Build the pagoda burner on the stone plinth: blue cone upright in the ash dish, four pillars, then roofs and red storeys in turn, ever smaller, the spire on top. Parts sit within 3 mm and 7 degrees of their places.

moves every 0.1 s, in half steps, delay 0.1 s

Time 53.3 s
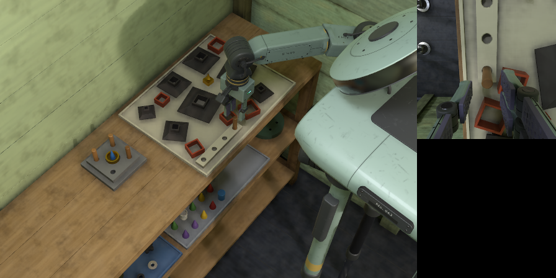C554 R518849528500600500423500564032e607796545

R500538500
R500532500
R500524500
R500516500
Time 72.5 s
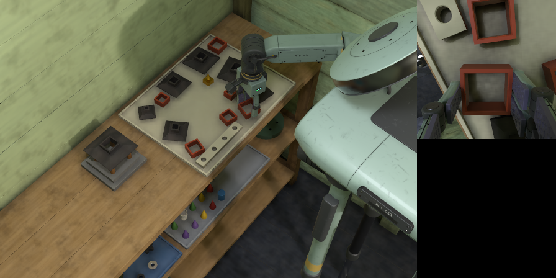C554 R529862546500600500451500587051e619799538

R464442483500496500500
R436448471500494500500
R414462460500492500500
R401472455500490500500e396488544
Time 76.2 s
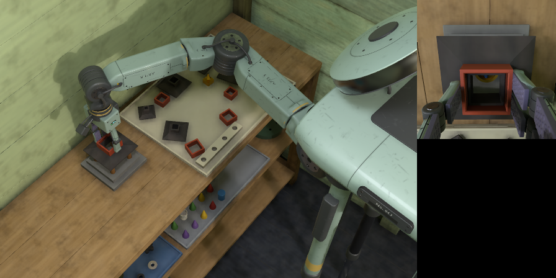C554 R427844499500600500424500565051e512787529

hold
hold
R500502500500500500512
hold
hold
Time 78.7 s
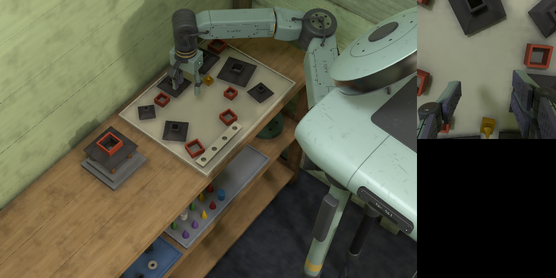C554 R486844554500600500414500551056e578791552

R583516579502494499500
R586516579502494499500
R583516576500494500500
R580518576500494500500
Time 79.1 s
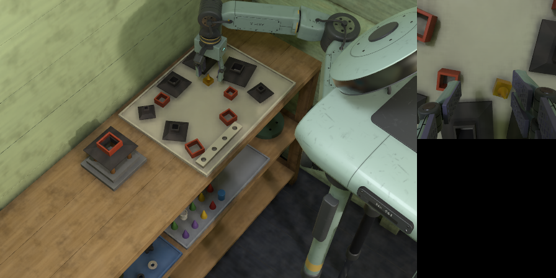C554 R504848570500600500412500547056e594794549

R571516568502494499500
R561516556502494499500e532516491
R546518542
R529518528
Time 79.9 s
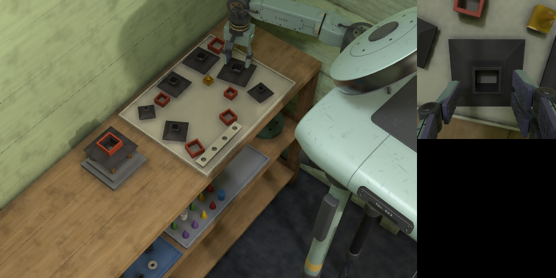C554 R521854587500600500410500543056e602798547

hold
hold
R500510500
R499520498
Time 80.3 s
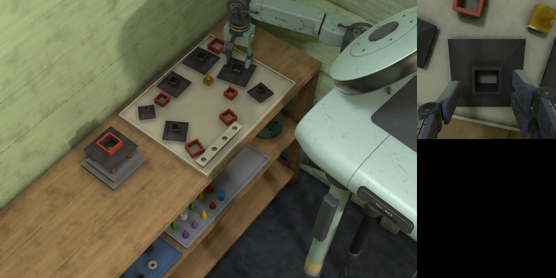C554 R521855587500600500410500543056e602798547

R499530498
R499530498500500500478
R500524500
R500516500
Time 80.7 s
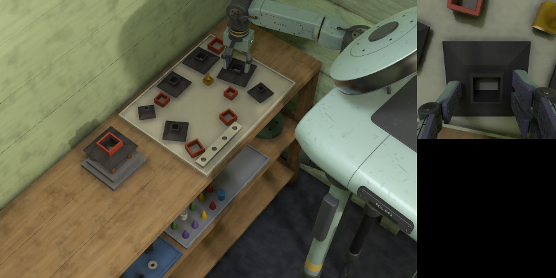C554 R521861586500600500410500543052e602801547

hold
R500502500
hold
R500500500500500500490
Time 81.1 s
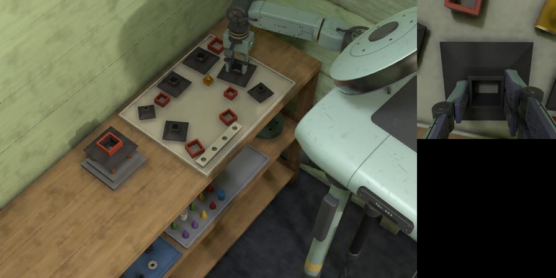C554 R521862586500600500410500543038e602802547

R500500500500500500490
R500500500500500500490
hold
R500494500
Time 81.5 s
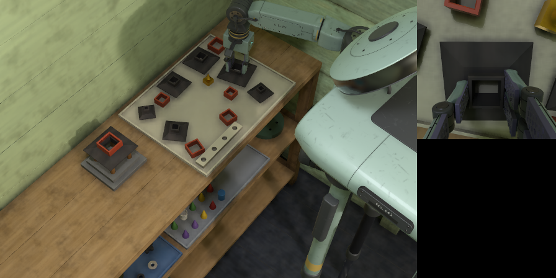C554 R521862586500600500410500543037e602802547

R500482500
R496462498
R492440494
R475434477
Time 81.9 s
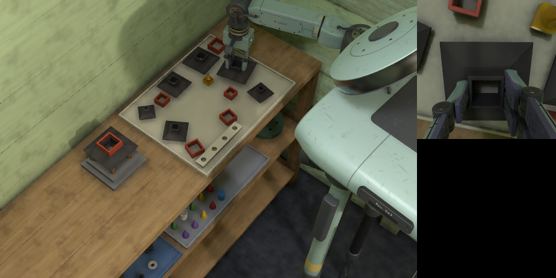C554 R520855586500600500410500543037e602798547

R451444455500504500500
R433462436499506498500
R424476429499506498500
R422484427498506501500
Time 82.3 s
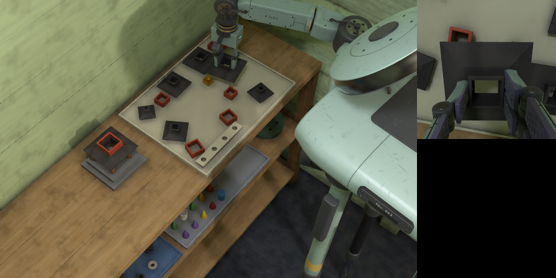C554 R508846574501600500411500546037e594792549

R420484424498506501500
R421482425500506500500
R421482425500506500500
R422484427498508501500
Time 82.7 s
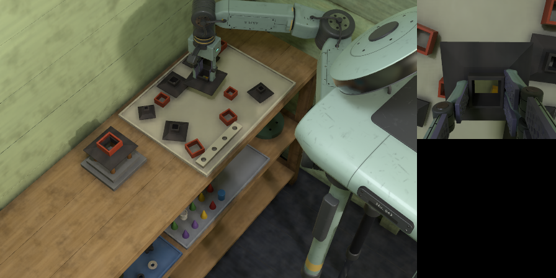C554 R491842558501600500413500550037e580789551

R422484427498508501500e424496504
R419484427500506500500
R421484428500506500500
R421482425501506502500
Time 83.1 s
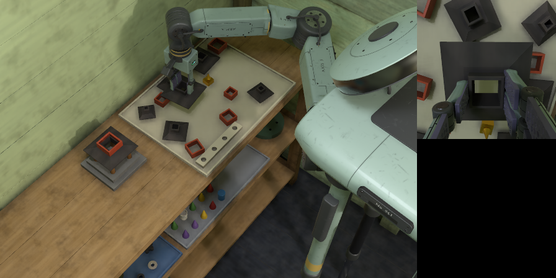C554 R474839543501600500416501554037e564787551

R420482424500506503500
R422484427498506501500
R422484427500506500500
R422484427500506500500
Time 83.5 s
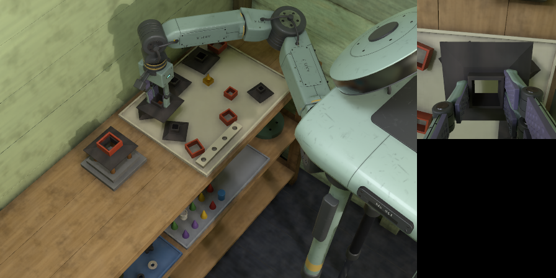C554 R458835528501600500419501558037e545784547

R422484427501506502500
R422484427500508503500
R420484424500508503500
R426488432500506500500
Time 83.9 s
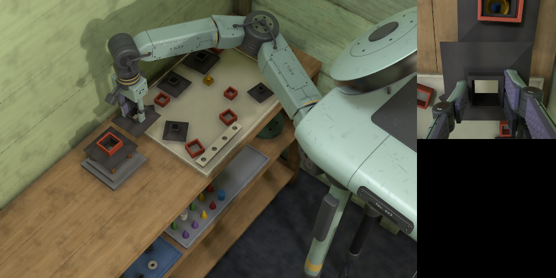C554 R441832512500600500422500562037e527781539

R433490439500504500500
R443496449500504503500
R458502460
R471506472
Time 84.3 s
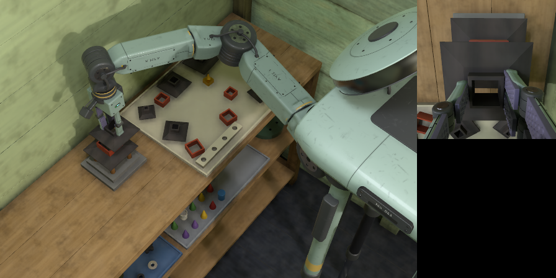C554 R429831501500600500423500564037e514781530

R483510486
R493508495
R499504498500500500500
hold
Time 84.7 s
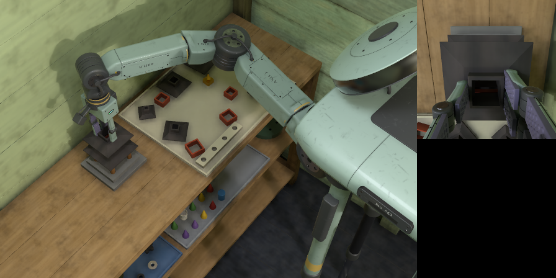C554 R427833499500600500424500564037e512782528

hold
R500506500
R499514498
R499518498
R500518500
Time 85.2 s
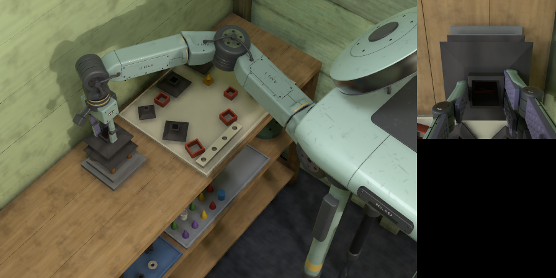C554 R427835499500600500423500564037e512783528

R500514500
R500510500
R500506500
hold
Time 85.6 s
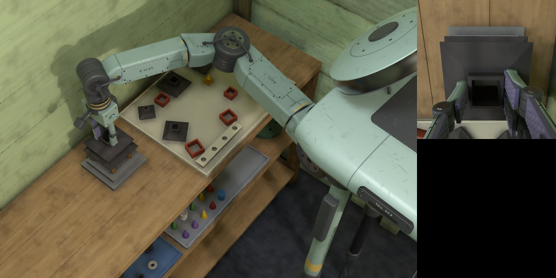C554 R427837498500600500423500564037e512784529

hold
R500500500502498499512
hold
R500500500500500500500
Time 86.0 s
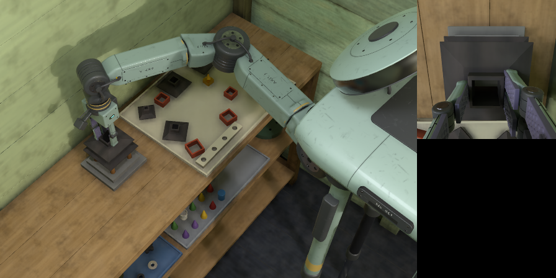C554 R427837499500600501423500564042e512784528

hold
R500498500
R499490498
R501478502
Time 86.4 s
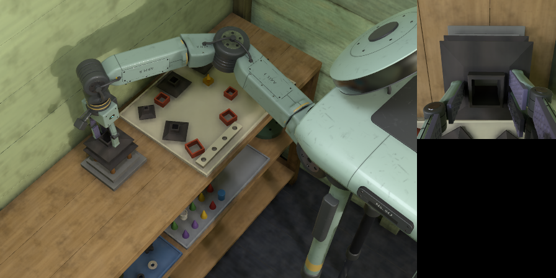C554 R427837499500600500423500564049e512784528

R510468515
R523466533
R538476557
R550490578500500500512
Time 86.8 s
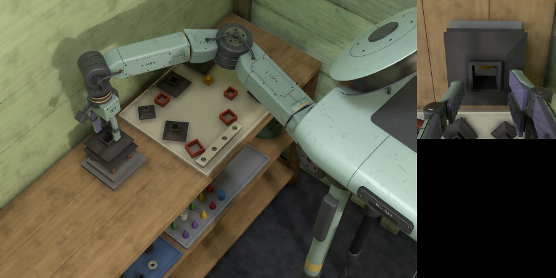C554 R430831503500600501423500564049e517780532

R558500587
R561502590
R562506592
R561510590
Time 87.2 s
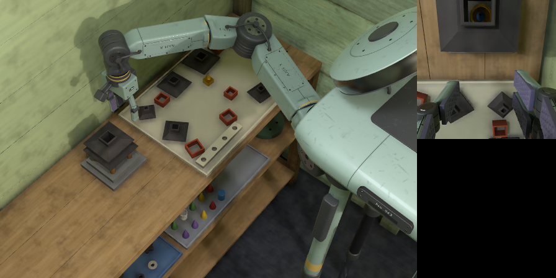C554 R442830521499600501423499564061e532781541

R559516589
R559520589500498500500
R561522590
R561522590
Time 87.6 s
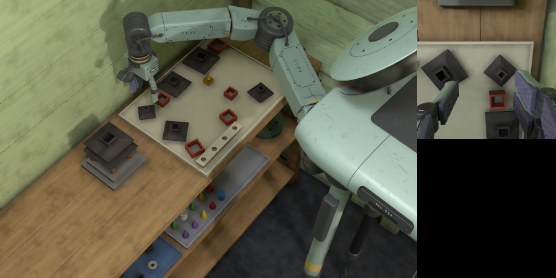C554 R455834540499600500423499563061e547784547

R557520588
R558522590
R558522587
R558522587
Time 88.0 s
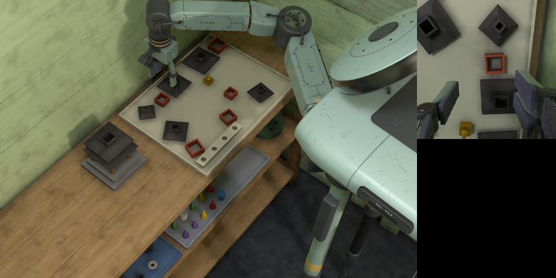C554 R467839559499600500423499563061e558787550

R561520590502498499500
R558520587
R558522587
R558522587
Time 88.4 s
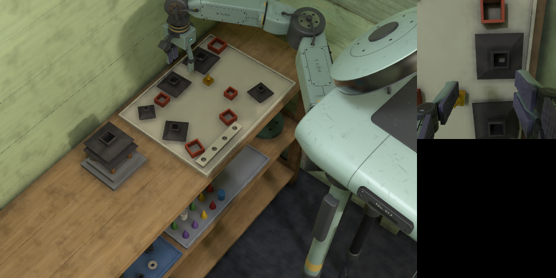C554 R480843578500600500422500562061e567790552

R558522587500500500500
R559522589
R561522590
R557520586
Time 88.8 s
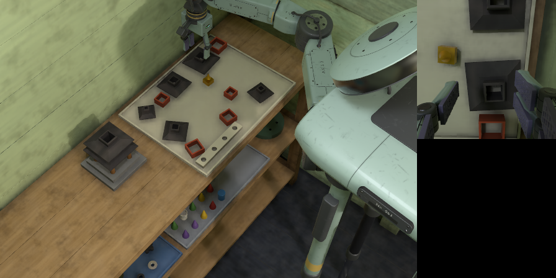C554 R492848596500600500422500562061e571793552

R552520579
R545520569
R533520551
R524520537
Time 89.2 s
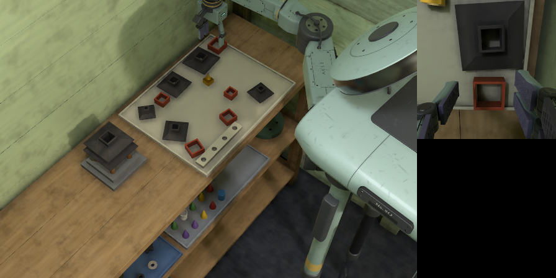C554 R503852612500600499422500562061e570795552

R514518522
R508514512
hold
R500502500
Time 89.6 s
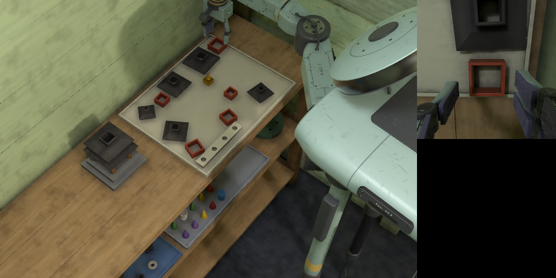C554 R505855616500600500422500562061e570797553

hold
hold
R500514500
R499528498
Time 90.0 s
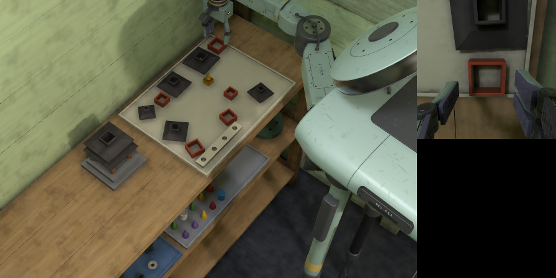C554 R505855616500600500422500562061e570797553

R499540498
R498542501
R500534500
R500522500
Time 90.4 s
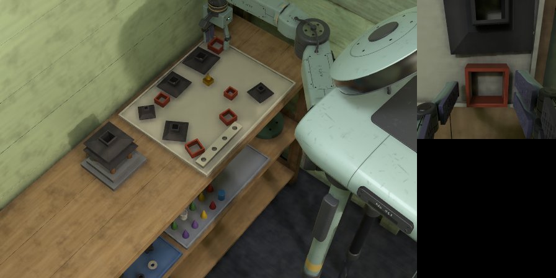C554 R505863616500600500422500562061e570801553

R500510500
hold
hold
R500500500500500500460
R500500500500500500460
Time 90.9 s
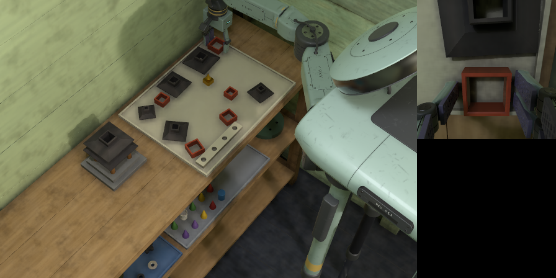C554 R505865616500600500422500562061e570802553

R500500500500500500460
R500500500500500500460
R500500500500500500460
R500500500500500500490
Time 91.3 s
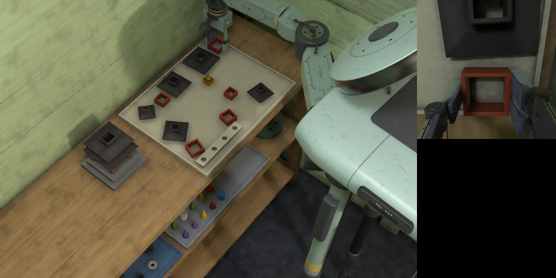C554 R505865616500600500422500562047e570802553

R500500500500500500490
R500500500500500500490
R500492500
R500482500
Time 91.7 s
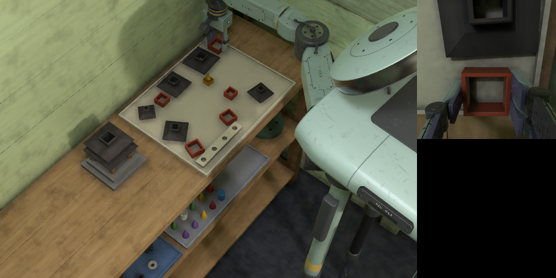C554 R505865616500600500422500562047e570802553

R496466495
R491450487
R479446466
R462454440e506482500
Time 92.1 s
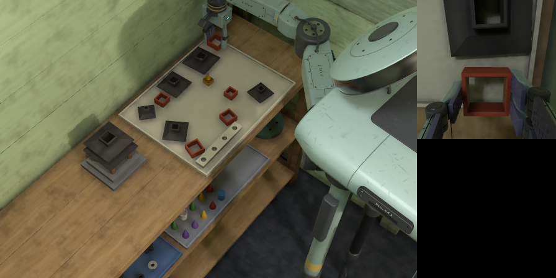C554 R504857614500600501422499562047e571797553

R445464420
R442472413
R441476411
R438478408497502500500
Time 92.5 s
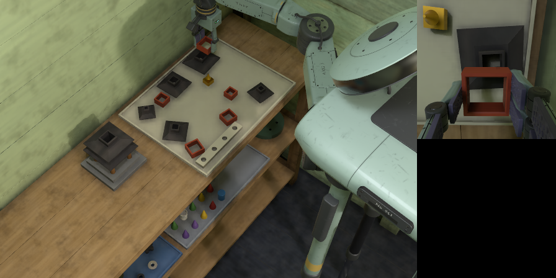C554 R493850597500600501422499562047e571794552

R441478411
R439476410
R439476410
R439476410
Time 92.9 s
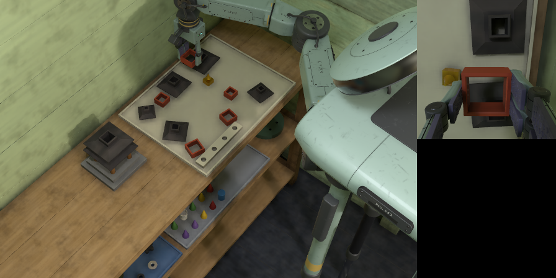C554 R480845579500600500422500563047e565790552

R441478411
R442478413
R441478411
R441476409500502500500
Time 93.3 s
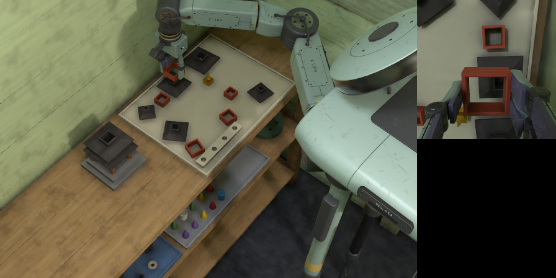C554 R468840560500600500422500563047e556787550

R442476410
R441476411
R442478413
R439476410498500501500
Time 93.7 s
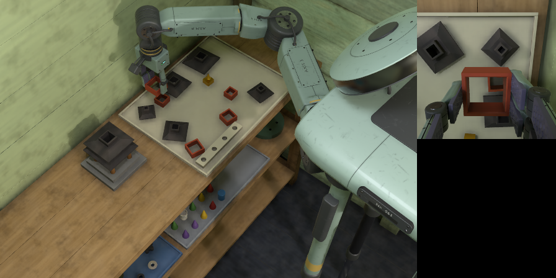C554 R455836541500600500423500564047e543784546

R441478411
R439478410
R439482410
R439484410
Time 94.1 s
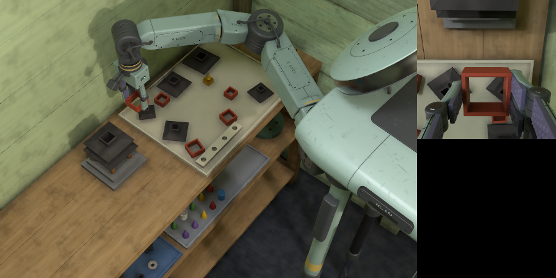C554 R443831522500600500423500564047e529781539

R443488414
R450492422500502500500
R457496434
R467502452
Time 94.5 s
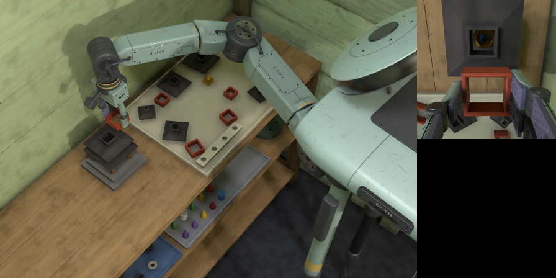C554 R431829505501600500424501565047e515779530

R478506468
R487510482
R494510492
R499506498
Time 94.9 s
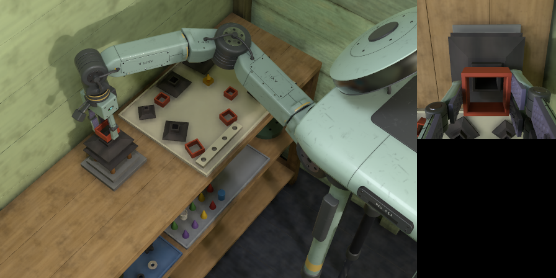C554 R427830499501600500424500565047e512780527

hold
hold
hold
R500506500
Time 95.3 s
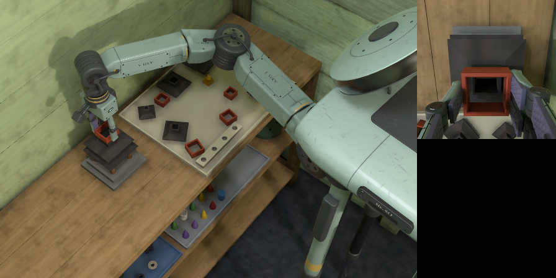C554 R427830499500600500424500565047e512780528

R500514500
R500518500501498502500
R500518500
R500516500
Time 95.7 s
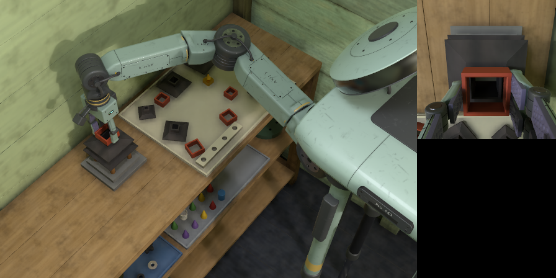C554 R427834499500600501423499564047e512782528

R500516500
R500514500
R500510500
R500506500
